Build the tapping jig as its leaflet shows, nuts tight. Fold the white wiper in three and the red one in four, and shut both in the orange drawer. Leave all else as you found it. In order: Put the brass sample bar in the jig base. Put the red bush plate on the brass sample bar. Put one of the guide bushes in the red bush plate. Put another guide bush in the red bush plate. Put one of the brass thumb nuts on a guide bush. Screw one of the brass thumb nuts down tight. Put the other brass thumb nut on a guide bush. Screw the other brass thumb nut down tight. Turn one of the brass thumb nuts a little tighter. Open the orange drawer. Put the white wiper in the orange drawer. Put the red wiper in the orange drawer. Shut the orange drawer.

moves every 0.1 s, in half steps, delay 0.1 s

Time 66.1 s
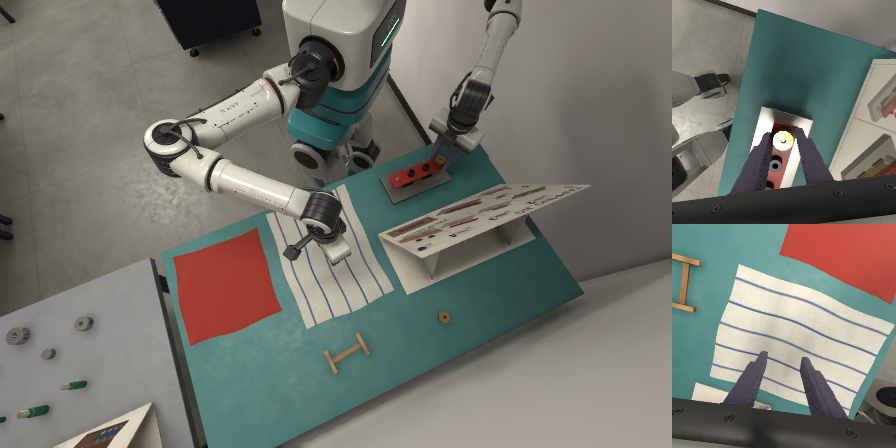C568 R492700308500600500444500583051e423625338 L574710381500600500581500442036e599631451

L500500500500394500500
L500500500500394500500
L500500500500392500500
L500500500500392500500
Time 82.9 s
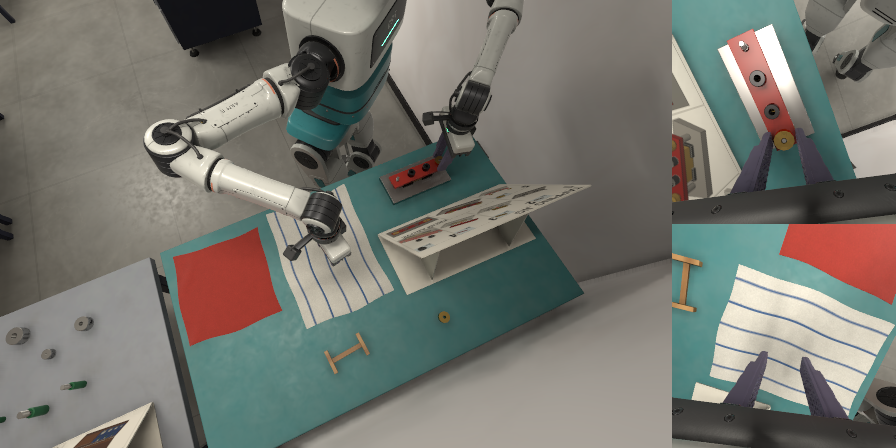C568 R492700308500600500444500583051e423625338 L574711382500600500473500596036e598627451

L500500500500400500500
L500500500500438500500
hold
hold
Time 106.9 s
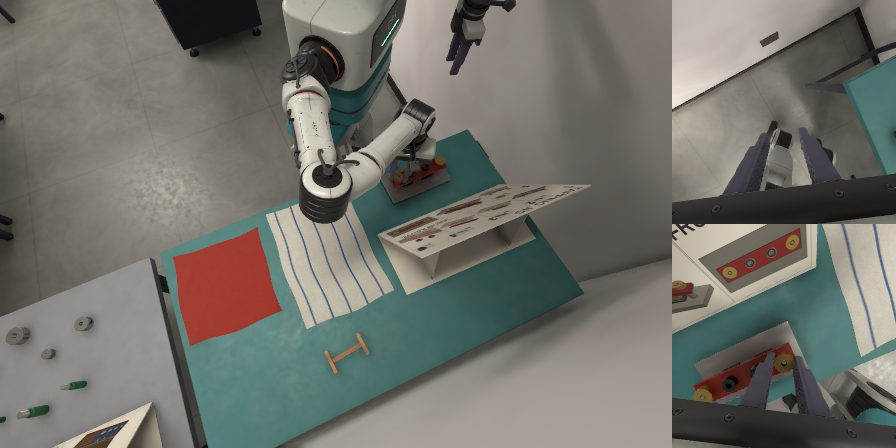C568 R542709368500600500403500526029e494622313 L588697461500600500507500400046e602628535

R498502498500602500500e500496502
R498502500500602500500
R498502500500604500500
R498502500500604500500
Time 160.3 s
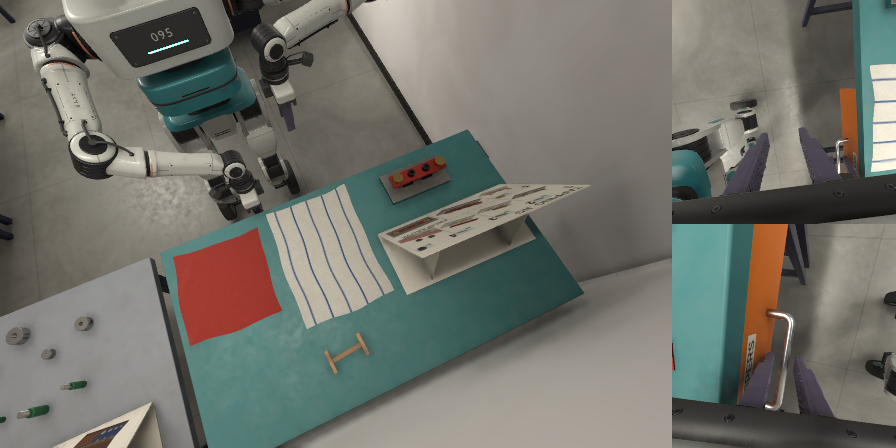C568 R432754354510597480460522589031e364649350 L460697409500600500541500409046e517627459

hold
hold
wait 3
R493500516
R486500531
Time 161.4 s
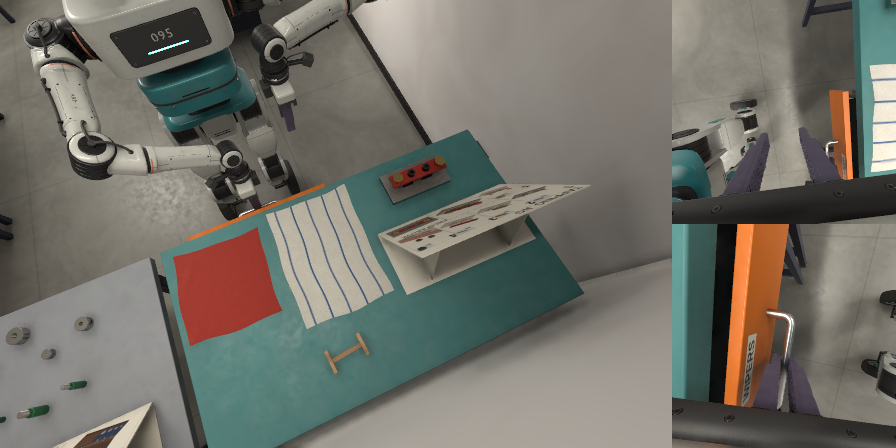C568 R428754363510597479460524588012e363649350 L460697409500600500541500409046e517627459

R461500586
R461500586
R461500586e521510514
R459500586
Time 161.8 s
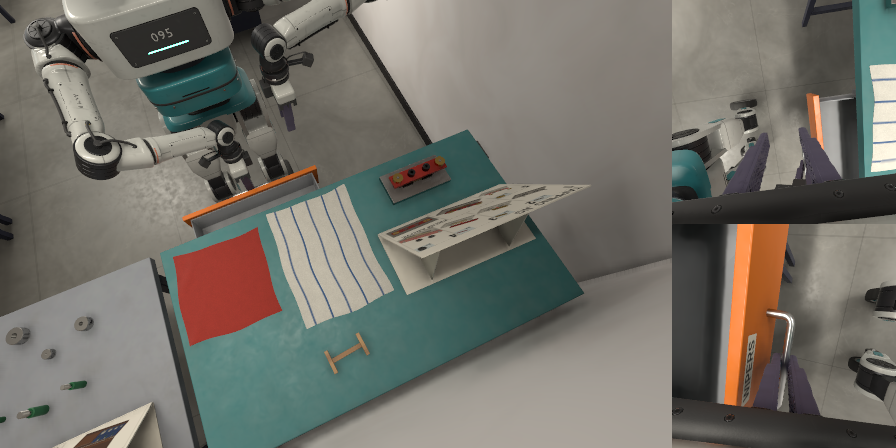C568 R420754381510597478460524588012e365651351 L460697409500600500541500409046e517627459

R461500586
R462500582
R469500566
R479500545
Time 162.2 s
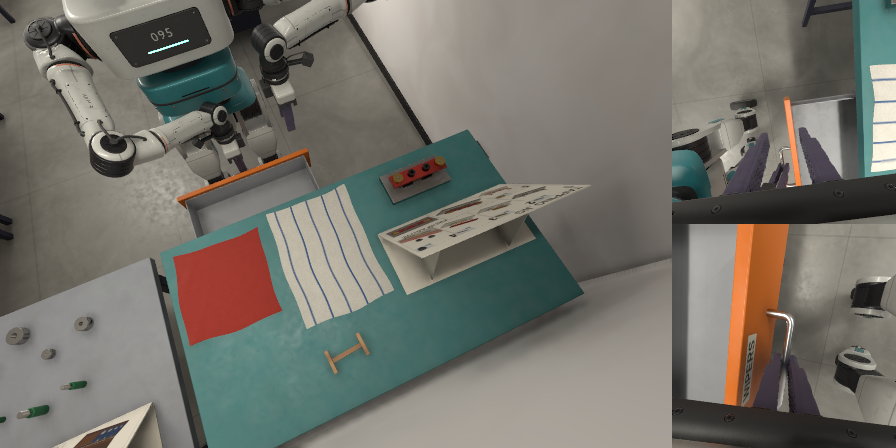C568 R413754398510597479460524589012e370655355 L460697409500600500541500409046e517627459

R488500523
hold
R497500505
hold
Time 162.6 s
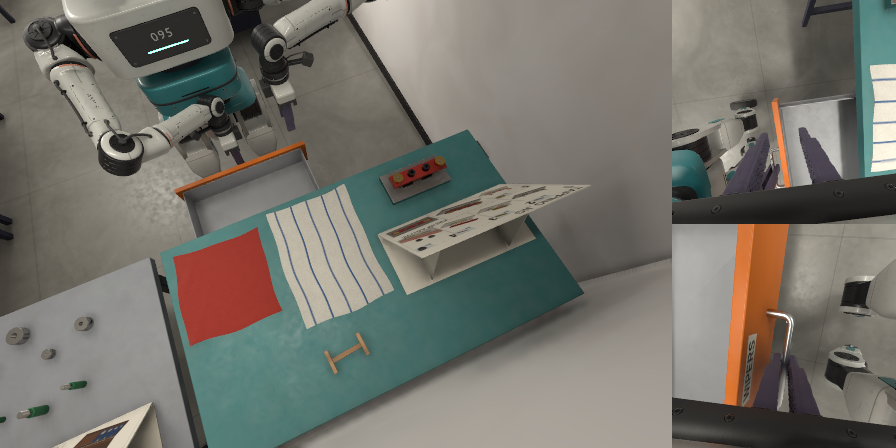C568 R410754403510597479460523589012e371657357 L460697409500600500541500409046e517627459

R497500505500500502518
hold
hold
hold
R502496498 L505502495
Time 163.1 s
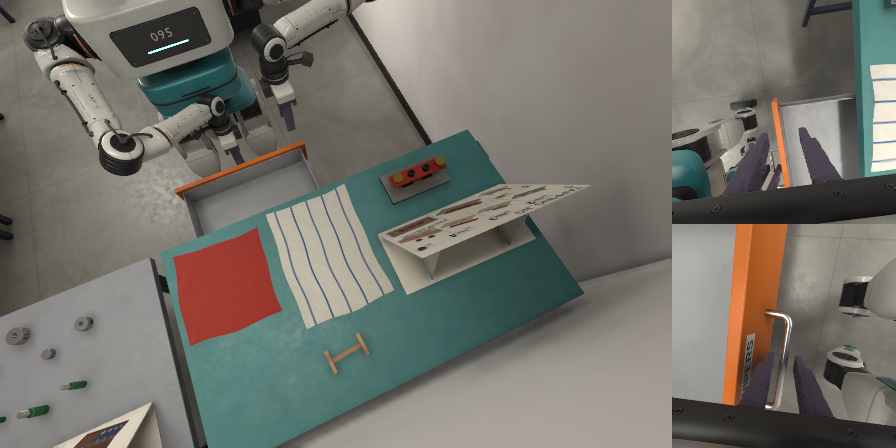C568 R410754404509597479460523589030e372657357 L460697409500600500541500409046e516627459

R500474500 L528508468
R498448502502500500500 L550516438498502502500
R500434500506500499500 L560520426499502504500
R502428498511500502500 L564520425499502504500
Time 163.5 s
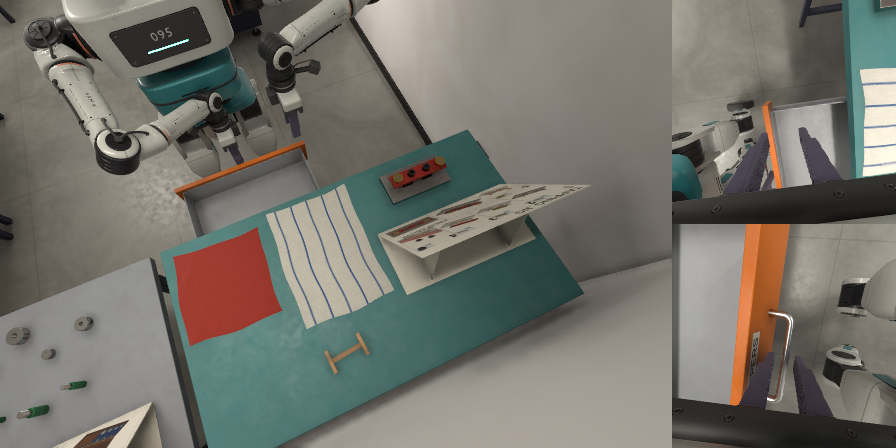C568 R410748404509598480460522589030e371654356 L466699402499600500541500409046e517629458

R507418492521500504500 L564520423496502503500
R513414483529500502500 L562520424496502503500e497504474
R525424462527500501500 L562520424e492502463
R535440444519500502504 L564520423496502501500e492508463
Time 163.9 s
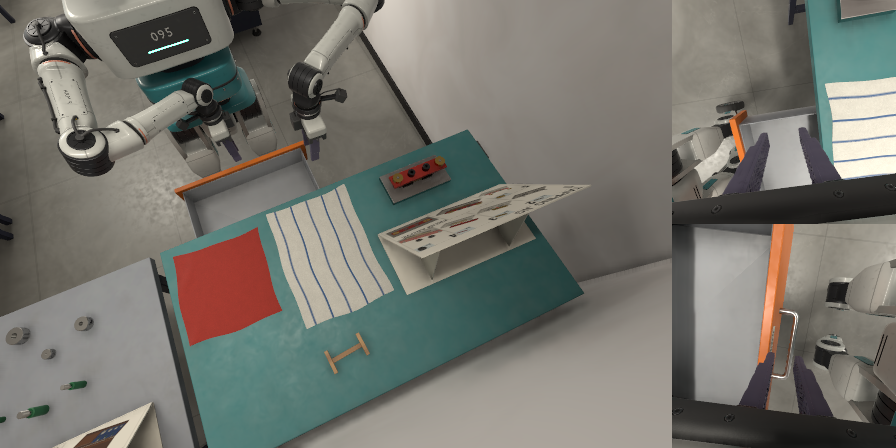C568 R411730402508599495459508591030e361643348 L480704386495600499539501408046e516631453

R544460427511500502500 L564520423496502503500e489512457
R550476418504502499507 L564520423496502503500e486510454
R550484414500502500500 L562520424e481510447
R551484414498502500504e504492499 L556516427496500501500
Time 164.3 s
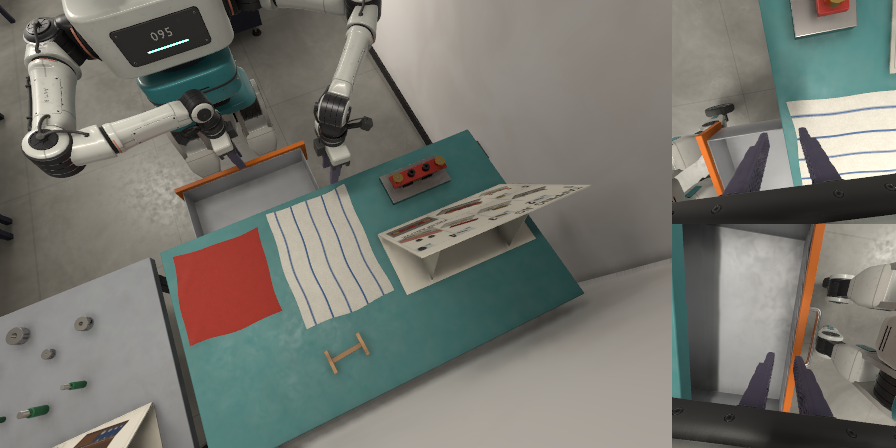C568 R420720387508600504460499592035e353638345 L494709369493600498538501408046e513633443

R550484414e511492504 L536510456
R551484414e518492507
R550486416 L502500498
R550484414498502498505
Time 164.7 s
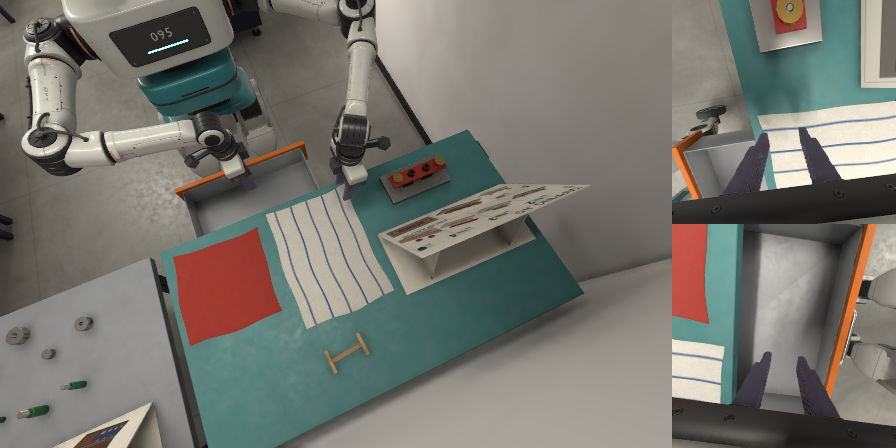C568 R431716368507600504461499592039e355637346 L501711359492600497538501408046e510634435

R550486414
R551486414500502498500
R551484414
R547486421498502500500
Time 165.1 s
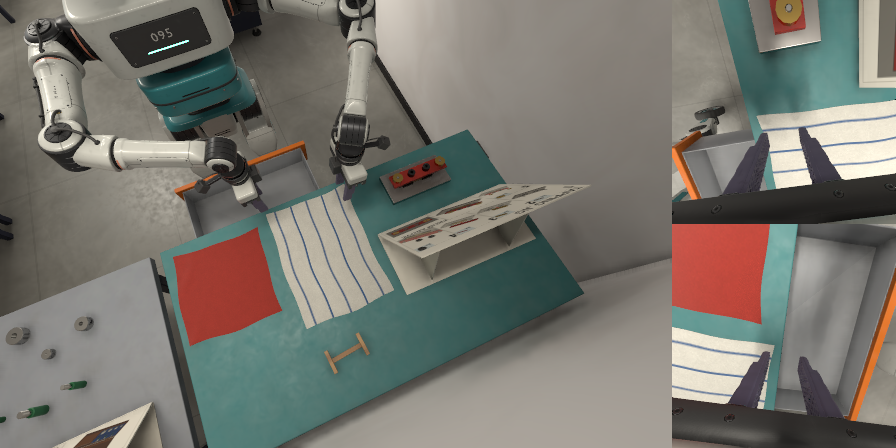C568 R443713348508600504462499592044e363637349 L502711359492600497538500408046e510634435

R529494451
R509500484498500498503
R502500498 L498500500
hold
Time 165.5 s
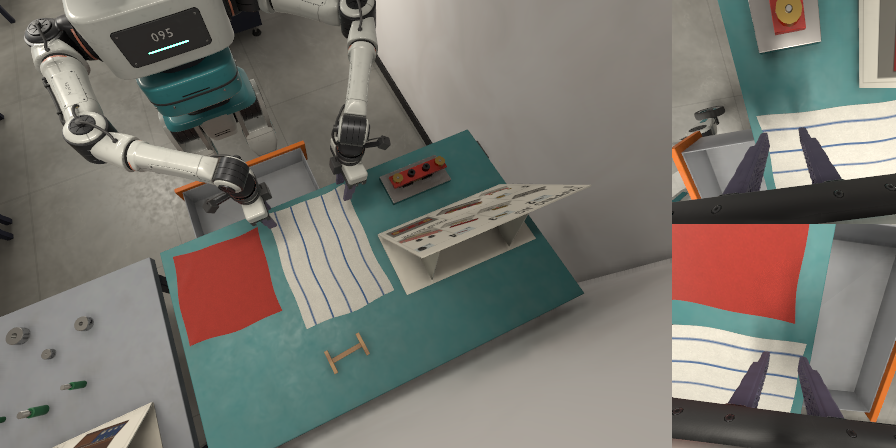C568 R449711337508600504462499593044e371638353 L502711359492600497538500408046e510634436

hold
hold
hold
hold
hold
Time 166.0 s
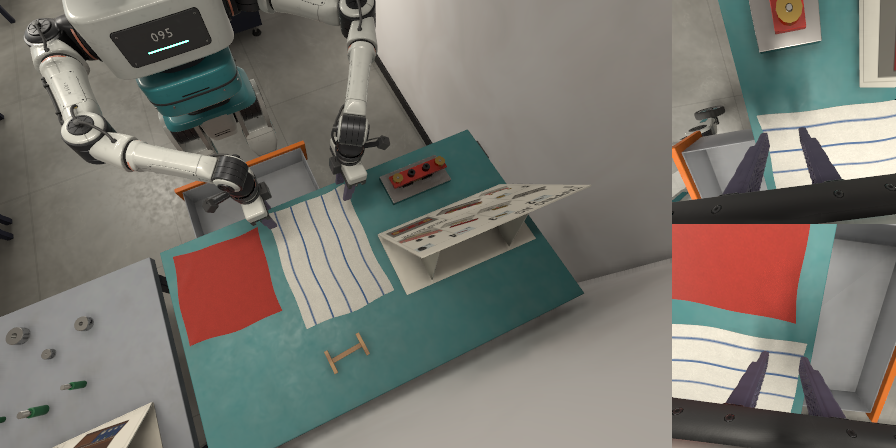C568 R449711337508600504462500593047e371638353 L501711359492600497538500408046e510634436

L502500500
hold
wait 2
B504500500
B517500500
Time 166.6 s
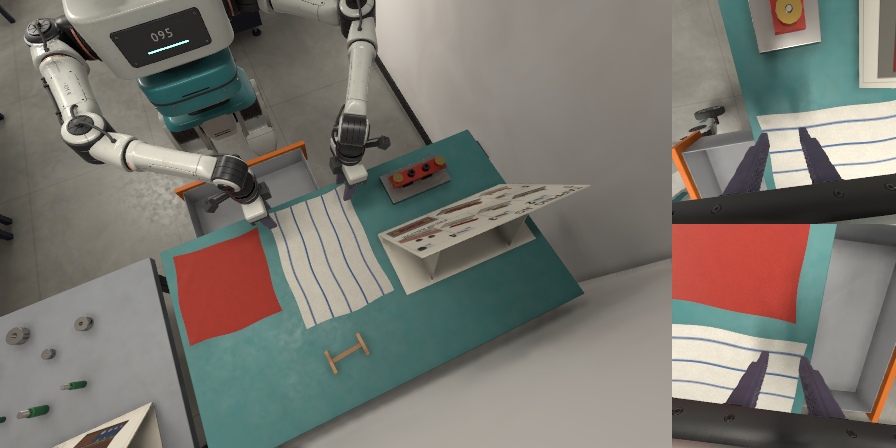C568 R449711337508600504462500593047e371638353 L502711359492600497538500408046e510634436

L502502498 B532500500
B542500500
B541500501
B530500501
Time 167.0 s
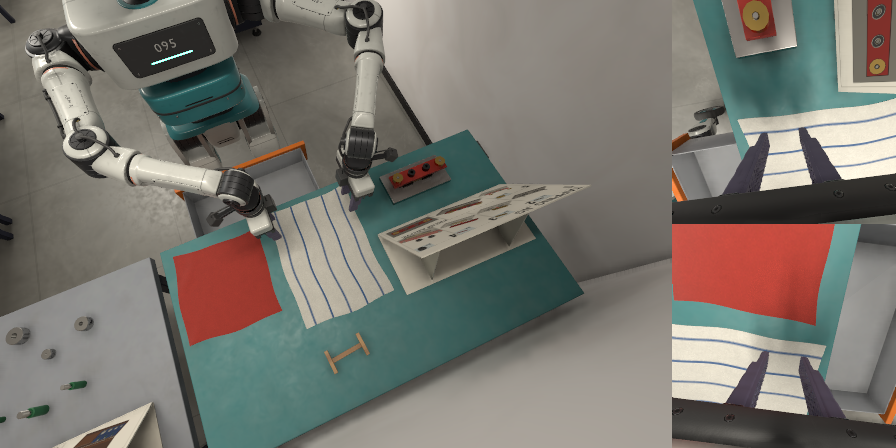C568 R454711326508600503462500593047e376638342 L507711348492600497538500408046e515634425

B514500500
hold
hold
hold
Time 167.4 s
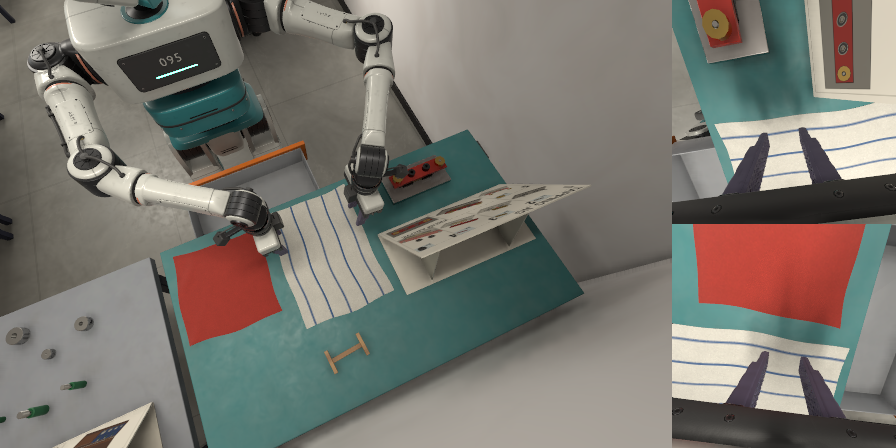C568 R458711319508600504462499593047e379638334 L510711340492600497538500408046e519634417

hold
hold
hold
R500526500 L498526500
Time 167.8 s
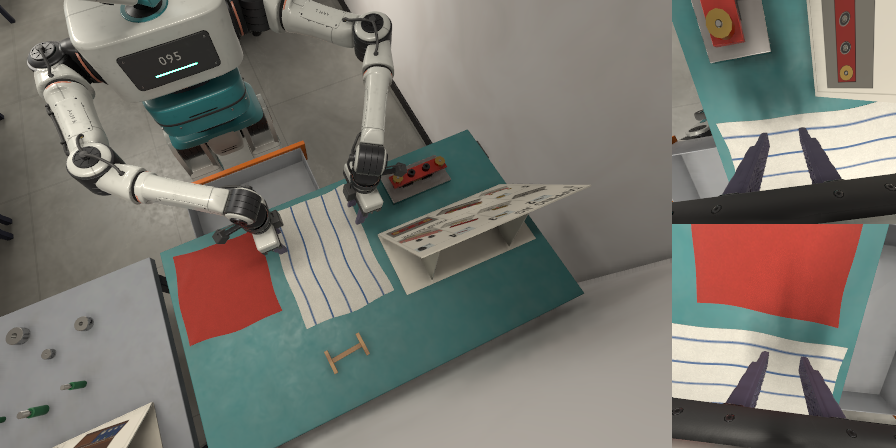C568 R457711319508600504462500593047e379638335 L510711341492600497538500408046e518634417

R500552500 L498550502
R500560500 L498558502
R500552500 L498552500
R500536502 L498536500
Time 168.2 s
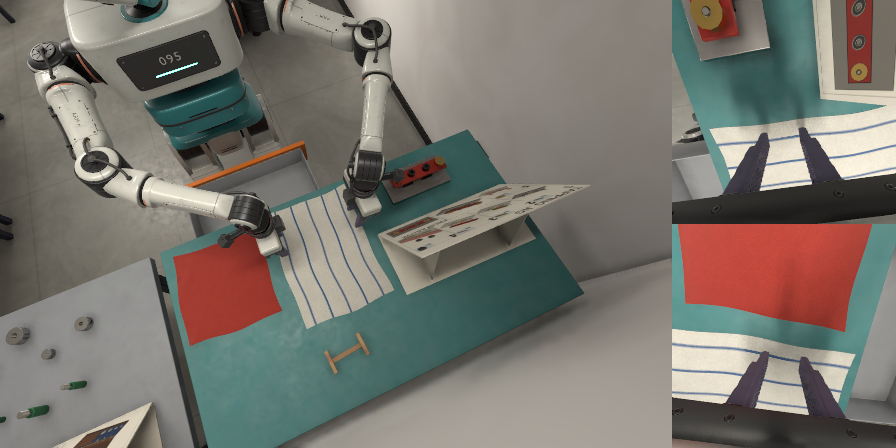C568 R457720319508600504462499593047e380642335 L510720341492600497538500408046e518638417

R500520500 L500520500
R500514498 L500514500
R500512500498500500490 L500512500500500500491
L500506502
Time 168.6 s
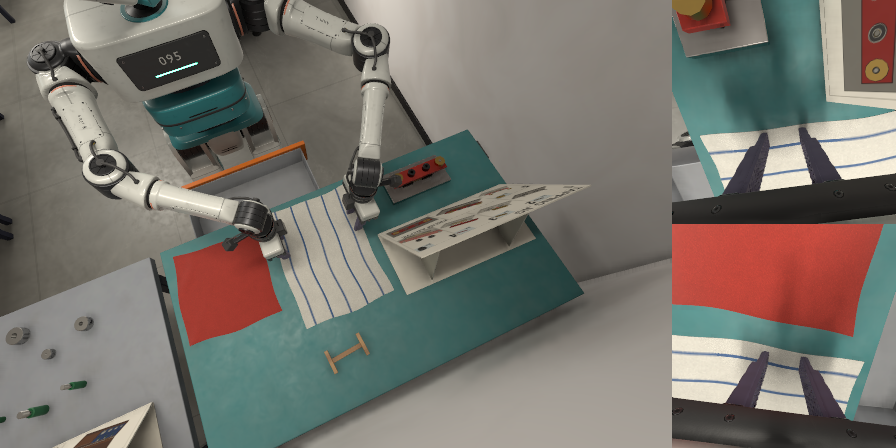C568 R457726319508600504462500593047e380646336 L510726341492600497538500408046e518641416

R498506502500500500490 L500506502500500500490
R498506502502500500490 L501506504
R498506502502500500490 L499506504
R498506502500500500490 L499506504500500500490
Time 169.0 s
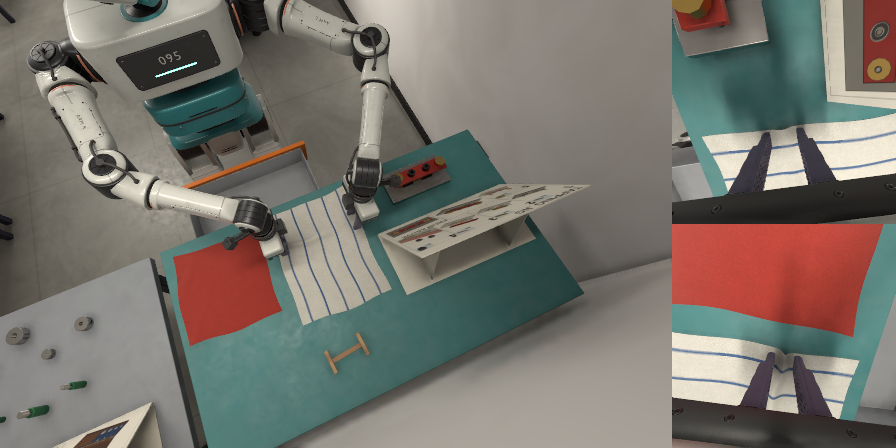C568 R457726320508600503462500592027e380646336 L509726341492600497538500408036e518641416

R496506503500500500490 L499506504500500502490
R496506503500500500491 L501506504500500502490
L499506504502500500490
R498506502 L499506504502500500492
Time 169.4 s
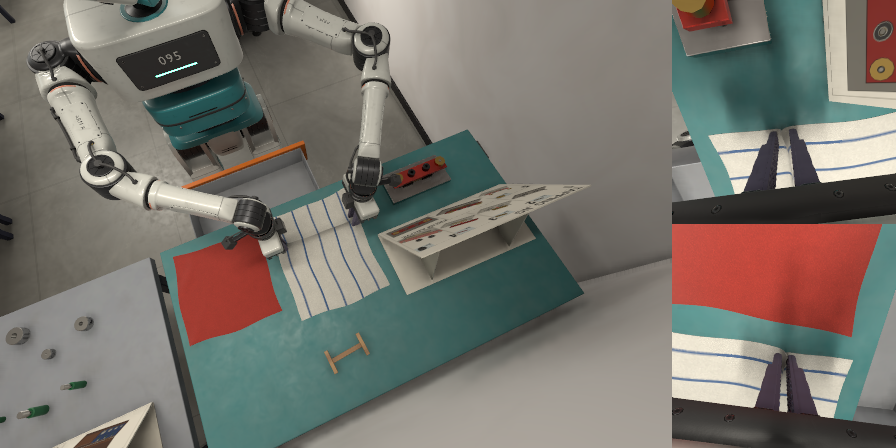C568 R457726320509600503462501592008e379645335 L509726342492600496538500408017e518641417

hold
L500506502500500500500
R498506502500500502495 L500506502500500500495
hold
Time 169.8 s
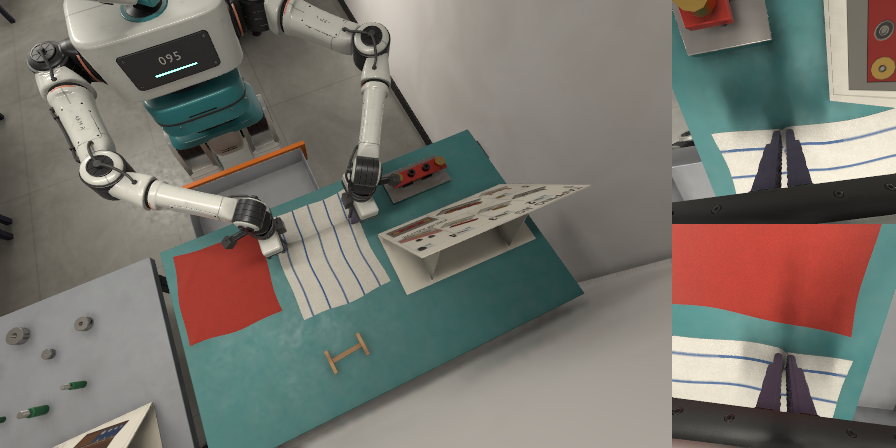C568 R457726320509600503462501592007e379645335 L509726342492600496538500408007e518641417

hold
hold
hold
R497482507 L500480508
R494458511 L497456513
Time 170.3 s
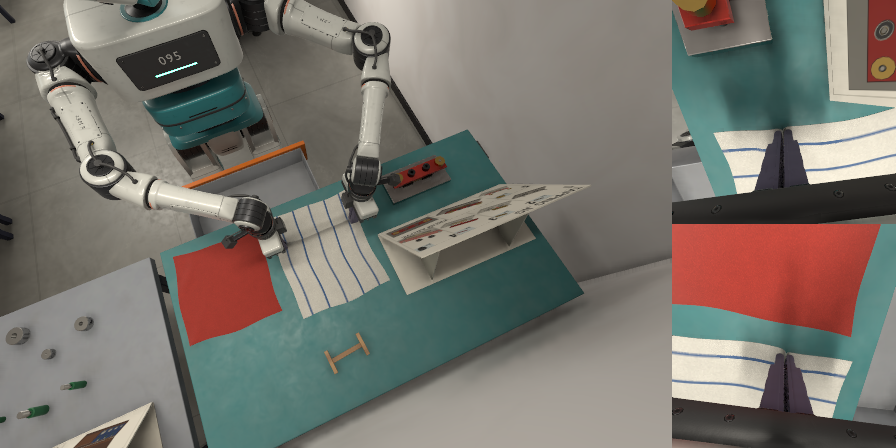C568 R457725320508600503462501593003e379645335 L509726342492600497538500408003e518641417

R493442514 L495442513
R491440516 L493442516
R490438519 L490438520
R487432525 L487432527
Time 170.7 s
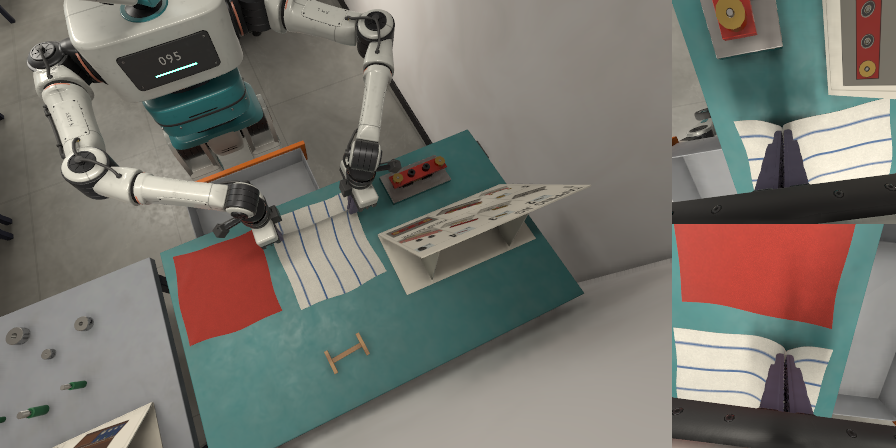C568 R455713324508600503462501592003e376639333 L508713345492600496538499408003e520636421

R485426534 L487426533e508464531
R483424536 L483424536
R483424536 L483424538
R483424536 L483424538
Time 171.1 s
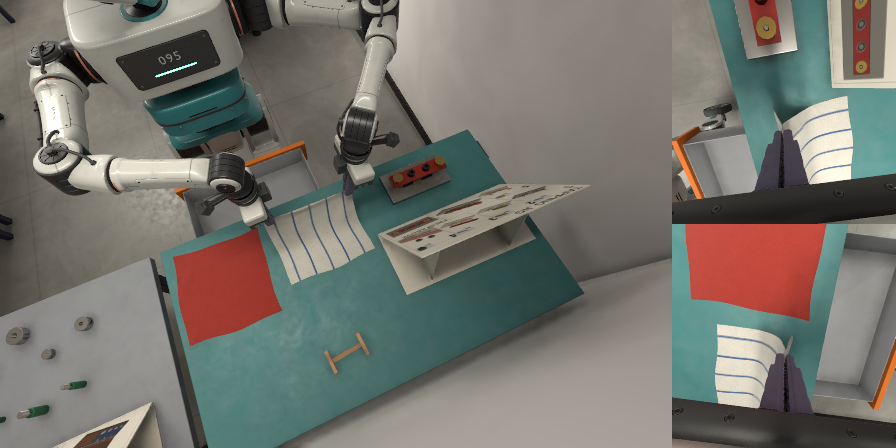C568 R452696331509600502462501592003e372630331 L504696353492600496538499408003e522629429

R481424539 L483424538
R479424537 L481424537
R477426537 L477426537
R471432537 L471432537
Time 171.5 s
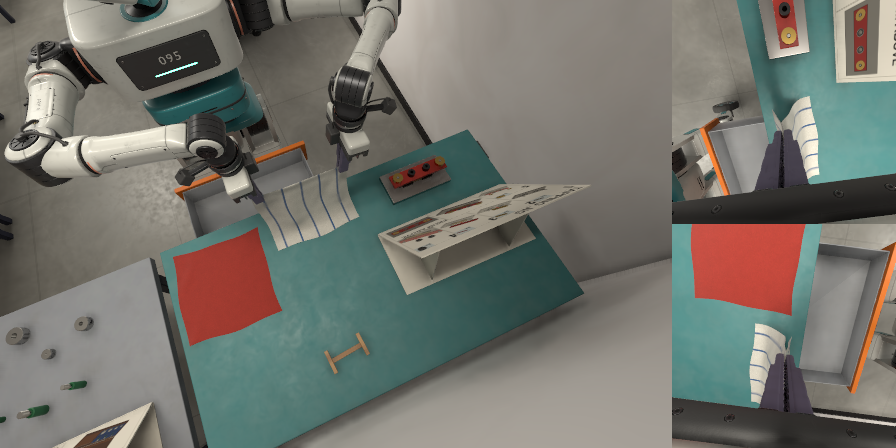C568 R448679339509600502462501593003e368621331 L500679361492600496538499408003e523624435

R457452529502498502500 L457450531
R443474520 L442472526502498500500e497482505
R435492513502498500500 L432492518502496500500e495484495
R433506510500496502500 L431508512e495490487
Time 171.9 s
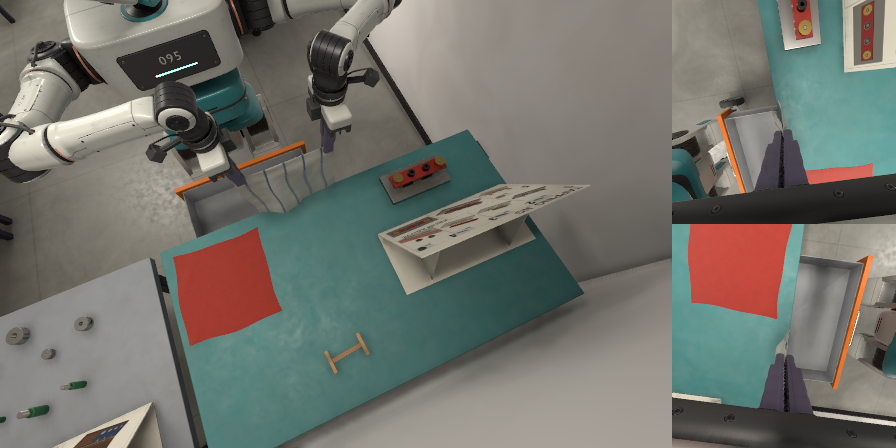C568 R437670345509600503461500592003e360615330 L490670368493600496539499408003e523620438

R436520507500496502500 L435522512500498502500
R444534506 L443534510500498502500
R458550507 L457550509
R475560505 L473564506
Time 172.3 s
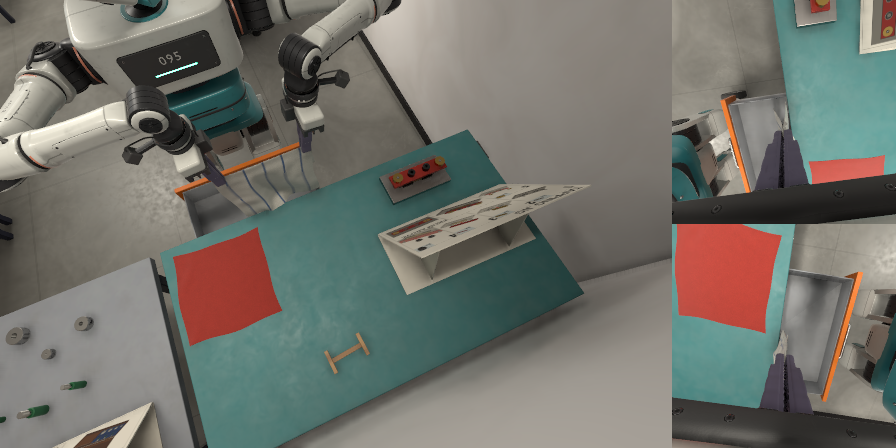C568 R424676347509600503459501591003e347617326 L476675370493600496541499409003e522619435

R487568505e491524494 L487570505
R495570505 L495572505
R497570505 L497572507
R497564505 L499566504
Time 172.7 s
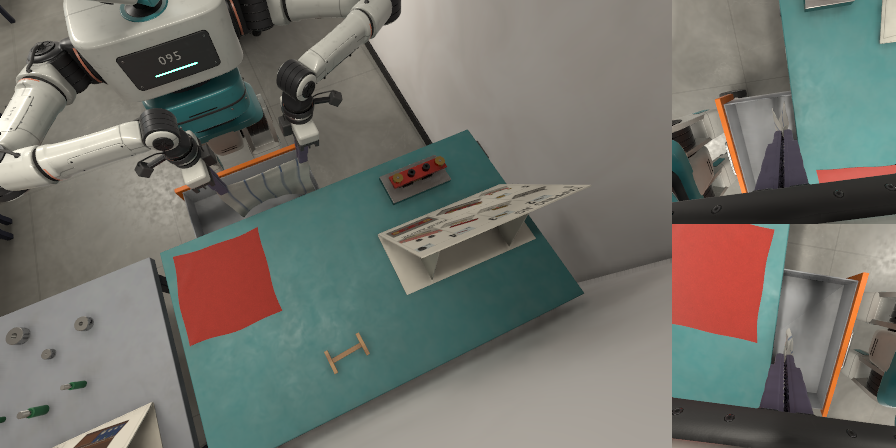C568 R422691349508600504459500591003e344623325 L473691372492600497541500409003e523624434

R498538502 L500540502
R500512500 L500512500
hold
hold
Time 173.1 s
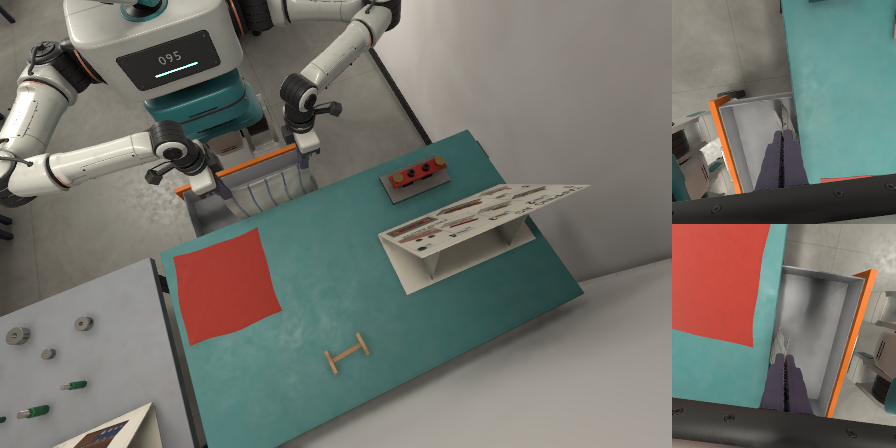C568 R421698349508600504459500591003e344628324 L473698372492600496541500409003e524628435

hold
hold
hold
R500500500
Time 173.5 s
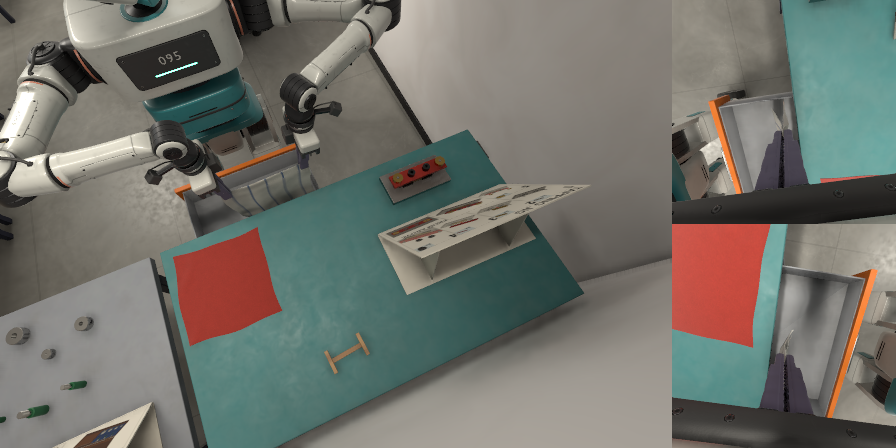C568 R421698349508600504459500591003e344628324 L473698372492600496541500409003e524628435

R497504505 L499504504
R492516518502498502500 L492516520502498502500e502500510
R486528531 L487528533
R483532536502500502500 L485530536502500502500
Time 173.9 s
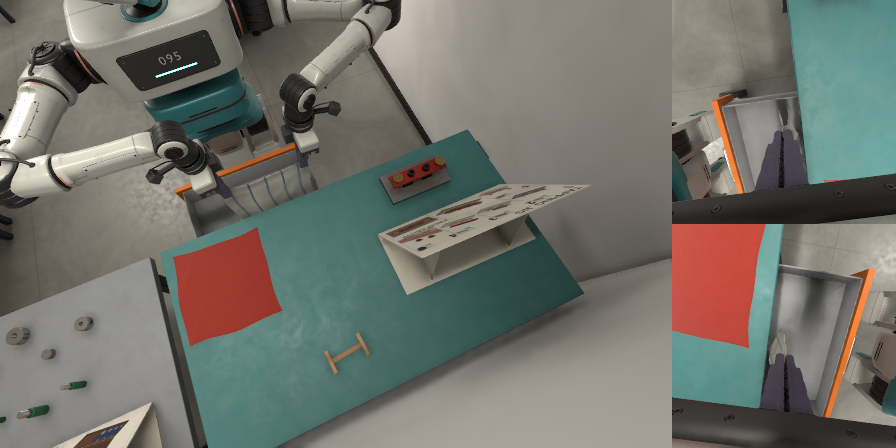C568 R420700352508600505459499591003e344629324 L472700375492600497541501409003e524628435

R481532537505500503500 L483532536504500501500
R481534537507500503500 L483536536507500503500
R483538538507500503500 L483540538507500503500
R483542538507500503500 L483540538507500503500
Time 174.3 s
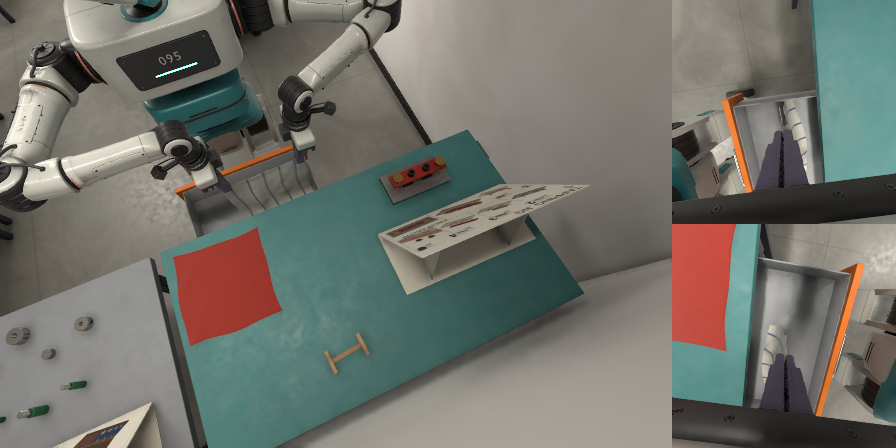C568 R416708360506599508459495591003e344633324 L468708383490599501541505409003e525631438

R483542536507500505500 L483540538507500503500
R481542539507500505500 L483542538507500503500
R481542539507500503500 L483542536507500503500
R481542537507500503500 L481542537507500505500
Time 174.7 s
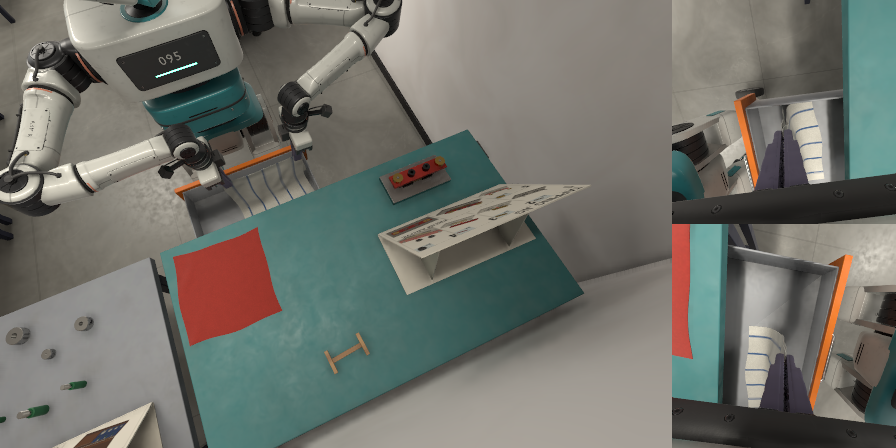C568 R413717369503599513459489591003e345639324 L464717392488599506541510409003e525635439

R483542536507500503500 L483542538509500504500e500512498
R483540538507500503500e507522503 L483542538509500502500
R486538530507500503500 L486538530
R497530505502500502500 L497530507
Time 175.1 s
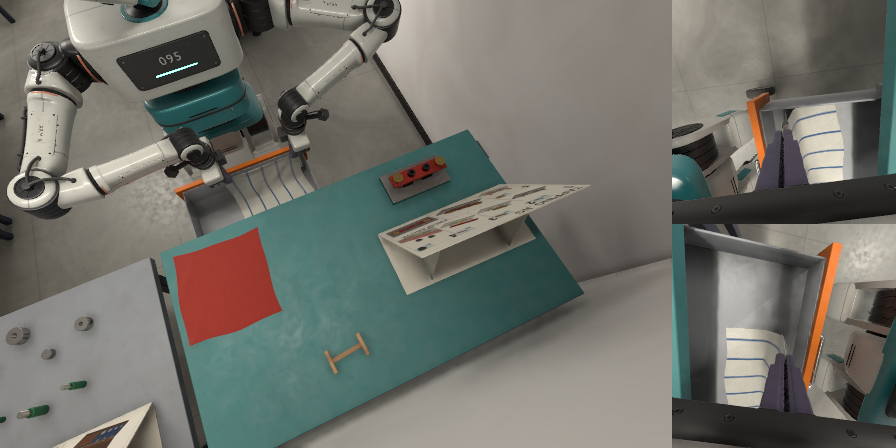C568 R409727377501598518459484590003e346645324 L461727400486598511541516410003e525639439

R507522484498500498500 L509522484498500500500
R509520476496500499500 L511520475496500499500
R511522473496500499500 L513522475495500497500
R513528473493500497500 L513528473495500497500
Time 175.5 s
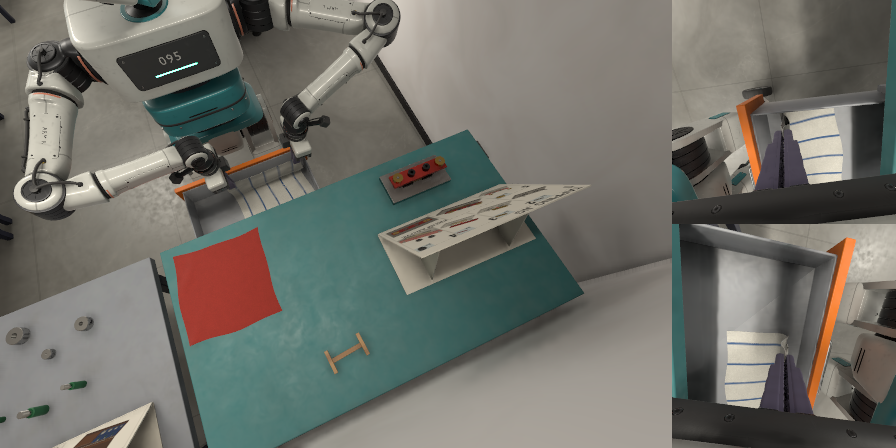C568 R410732374502599517459485590003e346648324 L462732397486599509541514410003e525641438

R514534470493500495500 L514534470493500497500
R514536469493500495500 L516534468491500498500
R514536469493500497500 L514534469491500496500
R514534469491500498500 L514536470493500495500
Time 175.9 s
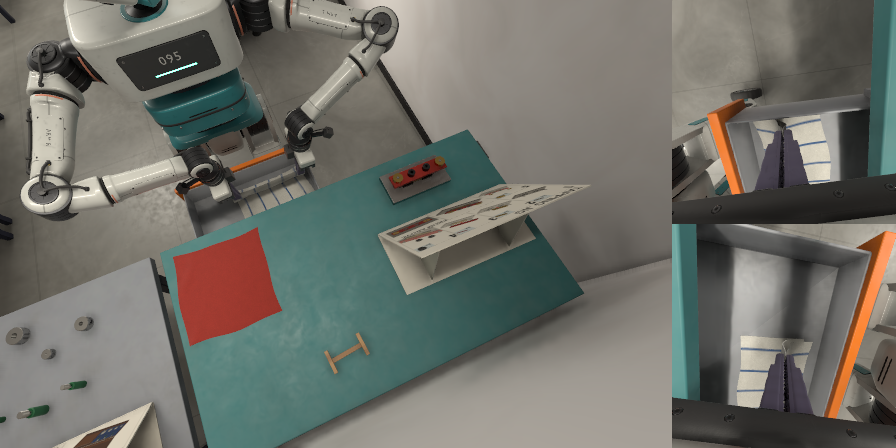C568 R413740367504599512459491591003e347651325 L465739390488599505541509409003e524644435

R514534469491500496500 L514536470493500497500
R512534471 L514532470493500497500
R513532473495500497500 L513530473493500497500
R511530475493500497500 L513530475495500497500
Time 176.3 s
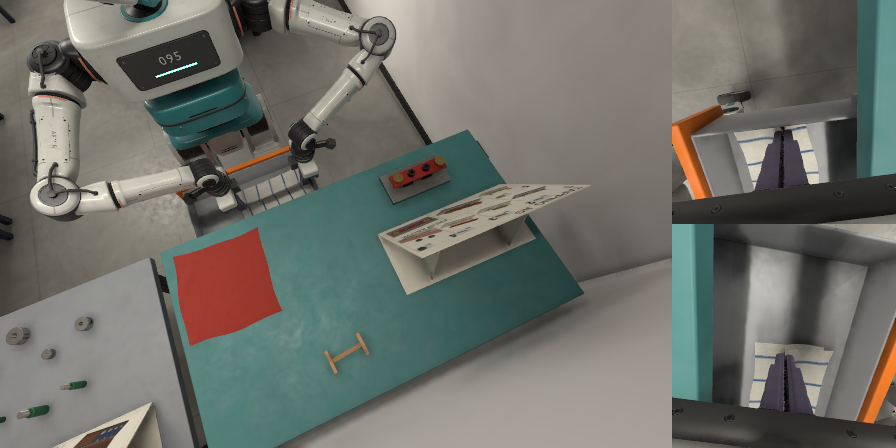C568 R416747360506600507459496591003e348654326 L468747384491600500541504409003e523647432

R510528478 L512528477496500499500
R510526478498500498500 L510526478496500499500
R508522482498500498500 L508522480496500499500
R504512489 L506512491498500498500
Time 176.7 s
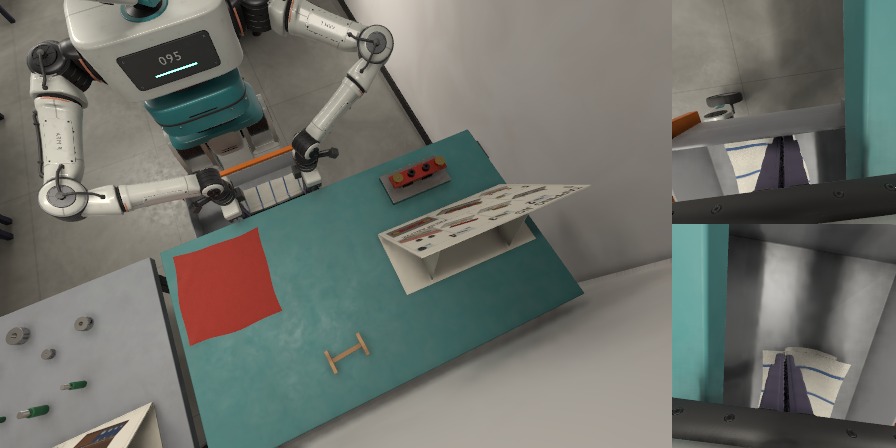C568 R419754355507600505459499591003e349657327 L470753379492600497541501409003e522650429

R501502496498500498500
L500500500
R500500500
hold
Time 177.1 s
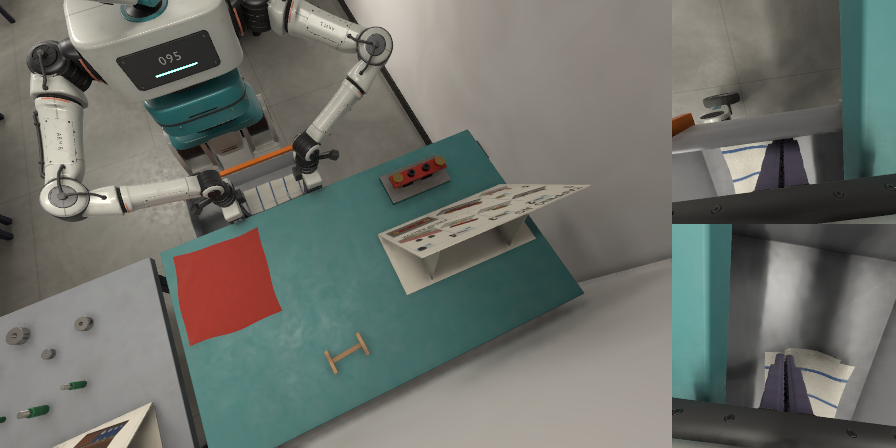C568 R419754354508600503459500591003e349658327 L471754378492600496541500409003e521651428

R500500500500500500510 L502500500500500500510
R500500498500500500506 L502500498500500500506e498494492
R501500496500500500513 L501500496500500500513
R503500495 L503500495
R503500495500500500515 L503500495500500500520
